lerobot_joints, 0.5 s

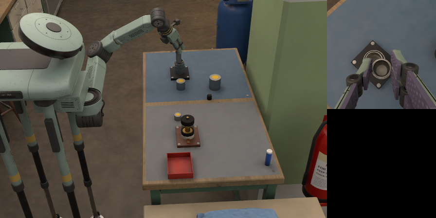R joints -93 108 56 93 95 101 -47, 634 400 183, 37 38 -85, 70 -71 -1, 27. Torso joints 551. Base. Camera 611 -1439 1196, -3 79 -61, 100 1 -3
{"j1.pos": -92.7, "j2.pos": 107.5, "j3.pos": 56.5, "j4.pos": 93.2, "j5.pos": 94.6, "j6.pos": 100.7, "j7.pos": -46.8, "grip.pos": 22, "t1.pos": 551.0, "forward.pos": 0.0, "left.pos": 0.0, "turn_left.pos": 0.0}

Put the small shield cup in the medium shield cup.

{"j1.pos": -93.8, "j2.pos": 107.4, "j3.pos": 56.6, "j4.pos": 92.1, "j5.pos": 95.1, "j6.pos": 100.6, "j7.pos": -45.9, "grip.pos": 13, "t1.pos": 551.1, "forward.pos": -0.2, "left.pos": 0.0, "turn_left.pos": 0.0}
